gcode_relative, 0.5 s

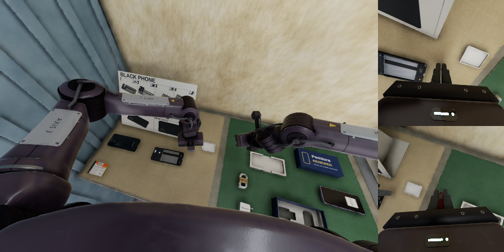R 464 -199 972, 51 13 -85, 26 -97 0, 10. L 434 20 886, 0 -6 -100, 12 -99 6, 3. Base. Head 5 54. Camera 129 5 1509, 58 5 -81, 9 -100 0

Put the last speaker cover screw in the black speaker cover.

T1 G91 G1 X0.0 Y0.0 Z0.0 A0.0 B0.0 C0.0 S0.1
T2 G91 G1 X-8.7 Y45.3 Z-0.9 A2.6 B-0.5 C6.2 S5.0
